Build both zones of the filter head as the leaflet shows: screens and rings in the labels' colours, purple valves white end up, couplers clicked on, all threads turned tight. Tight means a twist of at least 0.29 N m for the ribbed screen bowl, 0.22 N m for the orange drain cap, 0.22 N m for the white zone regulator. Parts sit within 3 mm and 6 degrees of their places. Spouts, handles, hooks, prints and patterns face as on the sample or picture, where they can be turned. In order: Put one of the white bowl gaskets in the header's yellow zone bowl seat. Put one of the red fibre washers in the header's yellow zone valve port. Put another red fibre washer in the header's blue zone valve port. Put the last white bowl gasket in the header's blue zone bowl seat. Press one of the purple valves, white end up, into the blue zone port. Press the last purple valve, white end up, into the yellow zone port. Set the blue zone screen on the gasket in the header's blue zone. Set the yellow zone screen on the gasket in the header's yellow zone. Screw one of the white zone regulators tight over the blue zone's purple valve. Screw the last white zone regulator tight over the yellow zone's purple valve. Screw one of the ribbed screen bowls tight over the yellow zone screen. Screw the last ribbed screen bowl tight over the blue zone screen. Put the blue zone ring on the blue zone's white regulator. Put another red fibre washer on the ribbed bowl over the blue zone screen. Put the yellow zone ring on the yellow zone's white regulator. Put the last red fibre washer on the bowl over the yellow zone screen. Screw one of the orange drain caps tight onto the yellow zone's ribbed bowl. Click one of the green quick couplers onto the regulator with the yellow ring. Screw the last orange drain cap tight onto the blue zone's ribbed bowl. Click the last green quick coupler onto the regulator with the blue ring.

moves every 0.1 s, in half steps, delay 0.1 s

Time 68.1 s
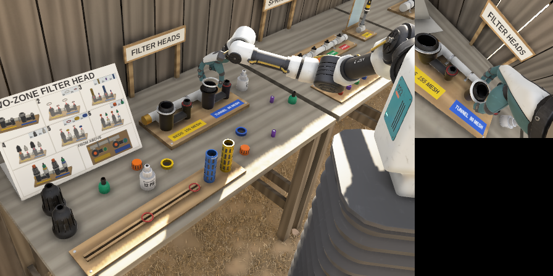C540 R519713582501600499418501558062t515509624i524585625m506585625r490541562l479540556e610666526

hold
R503498497
R503496497
hold
hold
R502496498
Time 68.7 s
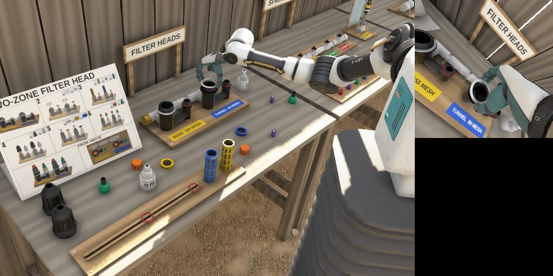C540 R519715584500600500418500558062t515509624i524585625m506585625r490541562l479540556e605666525

R503494497
hold
hold
hold
R502502502
R503508505
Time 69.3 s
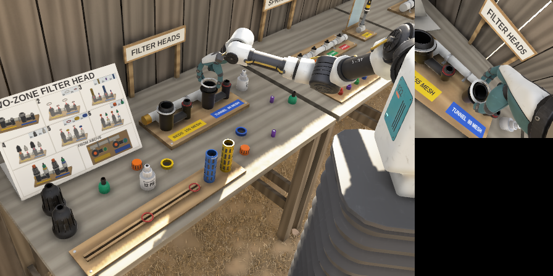C540 R519715584500600500418500558062t515509624i524585625m506585625r490541562l479540556e606666525

R501508504
R500504502t501504500i499498500
R500500502
R502502502
R502510500
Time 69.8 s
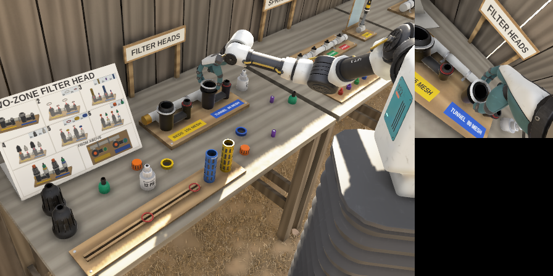C540 R519717586500600500418500558062t516509624i523585625m506585625r490541562l479540556e604666524

R502518498
R502514498
hold
R501496496
hold
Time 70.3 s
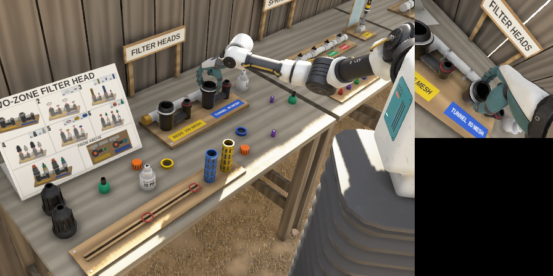C540 R519721586500600500418500558062t516509624i523585625m506585625r490541562l479540556e603666523

Rt500503500m500499500
Rt500501500i500499500
R502494498t500499500i500501500m500501500
Rt500497500i500504500m500503500
Rt500495500i500506500m500506500
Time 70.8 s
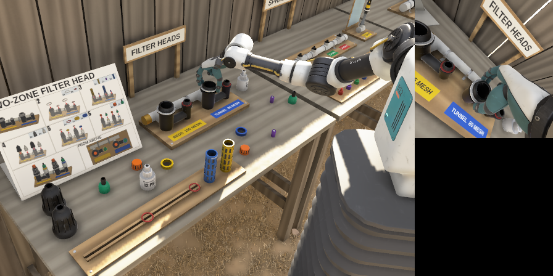C540 R519721586500600500418500558063t516508624i523586625m506586625r490541562l479540556e603666523

Rt500495500r500500502l500500501
Rl500499502
Rr500499503l500499503
hold
R503490497t500501500m500499500
R508464498500502500500i500499500r499500501
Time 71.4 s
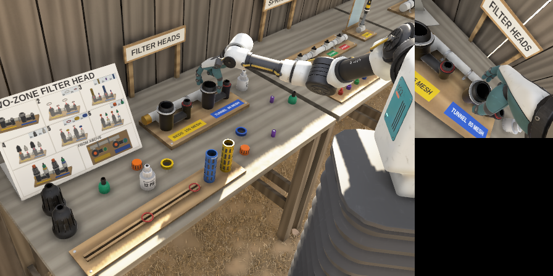C540 R519721586500600500418500558074t515502624i523591625m506591625r491540565l478539559e603666523

R519436502500504500500
R548430514500508500500r500500501
R577442522500512500500
R591470522500514500500
R593498522500512500500
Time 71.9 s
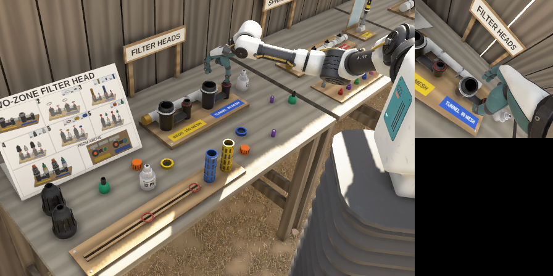C540 R528708589501600500422500563072t516503624i523590625m506590625r490540566l478539559e618660533

R591522520498512500500
R589538521498512500500
R589550521500514500500
R589552523500514500500
R589552523500514500500
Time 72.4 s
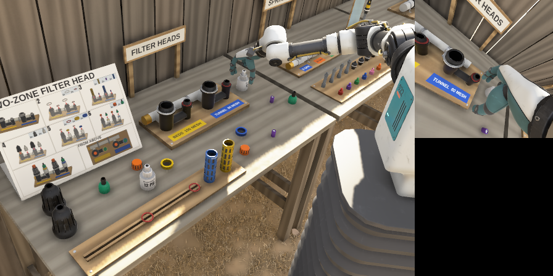C540 R552715595500600500430500571072t516503624i523590625m506590625r490540566l478539559e639641543

R589552521500514500500
R591552520500514498500
R589552521500514498500
R580544519500512500500
R562534513502510500500
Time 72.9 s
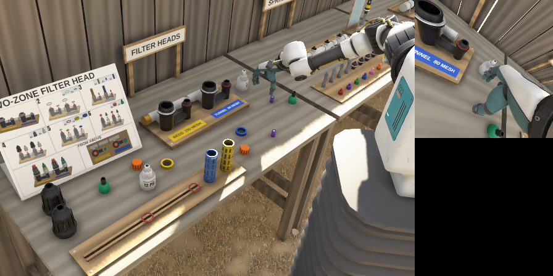C540 R576731602500600500440501580072t516503624i523590625m506590625r490540566l478539559e647639542

R538520506
R514506499500504500500
hold
hold
hold
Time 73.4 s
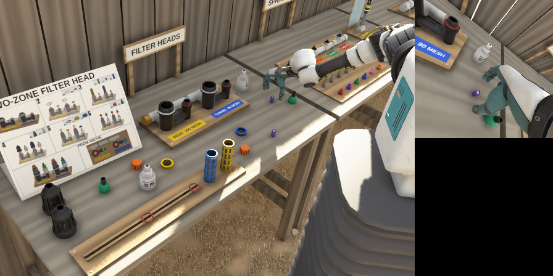C540 R585736605500600500444500583072t516503624i523590625m506590625r490540566l478539559e650643539

hold
R499492494
hold
hold
hold
R501508496t499509500i500491500m500491500
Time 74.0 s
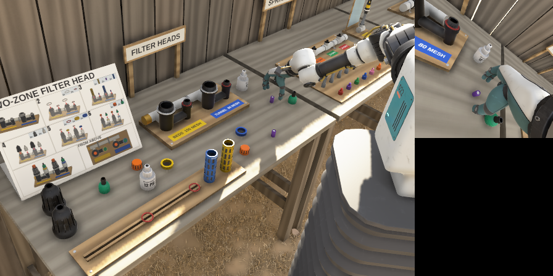C540 R585736604500600500444500583072t516503624i523590625m506590625r490540566l478539559e650643540

R501520496t499512500i500488500m500488500
R501522494t500511500i500489500m500488500
R499514494t500510500i500488500m500488500
R499504496t500509500i500488500m500488500
Rt500509500i500495500m500494500
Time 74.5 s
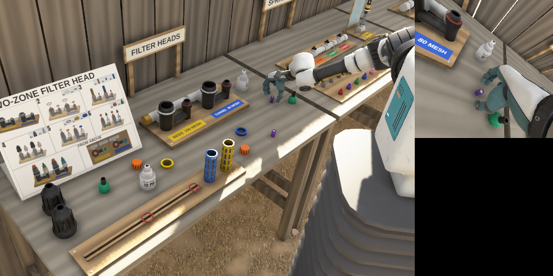C540 R585741604500600500444500583042t515517625i523575626m506574626r490540566l478539559e649650536

Rt500503500i500495500m500496500
Rt500504500i500498500
Rt500501499m500498499
R501496496t500504500i500495500m500495500
R501498496t500505500i500494500m500495500
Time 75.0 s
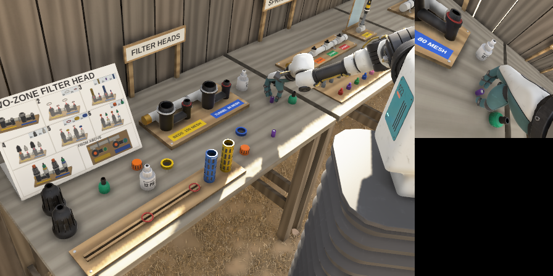C540 R585741604500600500444500583029t515524624i523568626m506568625r490540566l478539559e649650536

Rt500504500i500494500m500495500
Rt500505500i500494500m500495500
Rt500504500i500494500m500495500
Rt500504500i500494500m500495500
Rt500504500i500494500m500495500
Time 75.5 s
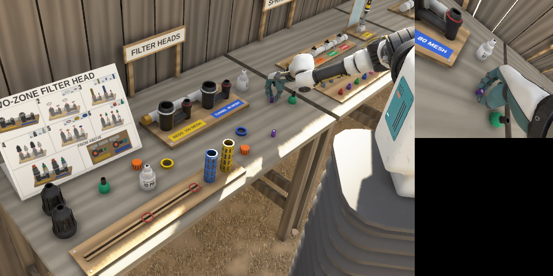C540 R585741604500600500444500583015t515530624i524559626m506561626r490540566l478539559e649651536

Rt500505500i500494500m500495500
Rt500502499i500497499m500499499
R499496496t500506498i499497498m500498498r500500499
Rt501511496i499496497m500496497r500500497l501500498
Rt501513496i499495498m500495498
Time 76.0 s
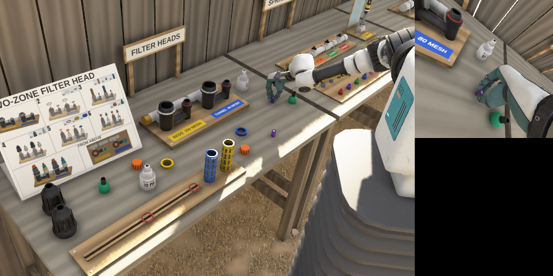C540 R585741604500600500444500583009t515532624i524554626m506557625r490540566l478539559e649651536

R497490497t502511497r500500497l501501497
R489464496m499494498r500500497
R477436497i498494498l501500498
R449428493r500500497l500500498
R422436491
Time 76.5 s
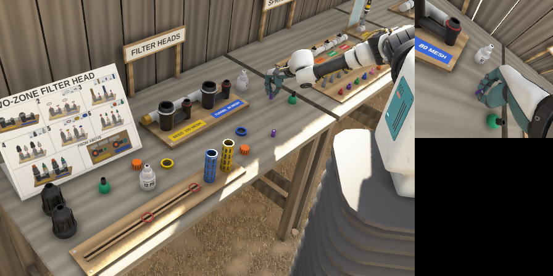C540 R582735604500600500444500583007t515533624i524554625m506557625r490540562l479540556e649643540

R406442493t501511497r500500497l500500498
R404446493
R405450495r500501498l500501498
R403452495
R402454493
